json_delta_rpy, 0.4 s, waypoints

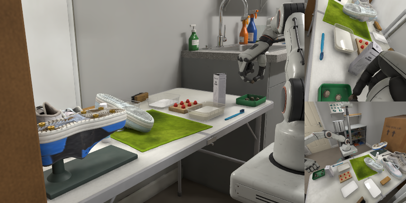R 442 -489 801, 0 0 -100, 54 84 0, 2, tips 24 49 155, 26 81 157, 9 63 90, -14 60 80, -31 59 73. Base. Camera -164 844 1072, 66 -71 -24, -73 -68 -3

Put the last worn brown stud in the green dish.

{"arm": {"position": {"x": -4.2, "y": 4.1, "z": -37.7}, "rotation": {"roll": 0.0, "pitch": 0.1, "yaw": 0.1}, "grip": 0.00, "thumb": {"thumb_x": 0.6, "thumb_y": 6.6, "thumb_z": -2.6}, "index": {"index_x": 1.2, "index_y": -7.6, "index_z": -3.9}, "middle": {"middle_x": 0.0, "middle_y": -0.1, "middle_z": 0.6}, "ring": {"ring_x": -0.1, "ring_y": -0.3, "ring_z": 0.1}, "little": {"little_x": 0.6, "little_y": -0.3, "little_z": 0.6}}, "base": {"forward": 0.1, "left": 0.1, "turn_left": 0.0}}
